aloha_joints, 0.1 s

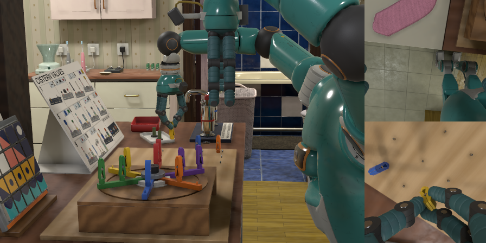R joints 132 100 -104 92 108 -90 -20, 483 -461 108, -1 0 -100, 80 60 -1, 0, tips 0 -8 144, 12 11 147, -12 1 144. L joints 169 94 -97 108 -48 116 -35, 344 296 324, 0 0 -100, 0 -100 0, 126, tips 0 75 145, 12 -74 147, -12 -74 147. Torso joints 392. Base. Camera 353 1223 466, 6 -98 -20, -100 -6 -2
[2.950, 1.639, -1.696, 1.884, -0.838, 2.026, -0.614, 1.00, 0.000, 0.075, 0.145, 0.012, -0.074, 0.147, -0.012, -0.074, 0.147, 2.311, 1.739, -1.813, 1.608, 1.877, -1.566, -0.346, 0.00, 0.000, -0.008, 0.144, 0.012, 0.011, 0.147, -0.012, 0.001, 0.144, 0.392, 0.000, 0.000, 0.000]

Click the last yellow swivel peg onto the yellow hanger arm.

[2.949, 1.640, -1.696, 1.884, -0.839, 2.025, -0.615, 1.00, 0.000, 0.075, 0.145, 0.012, -0.074, 0.147, -0.012, -0.074, 0.147, 2.335, 1.666, -1.787, 1.635, 1.911, -1.574, -0.398, 0.00, 0.000, 0.006, 0.136, 0.012, -0.008, 0.138, -0.012, -0.004, 0.142, 0.392, 0.000, 0.000, 0.000]
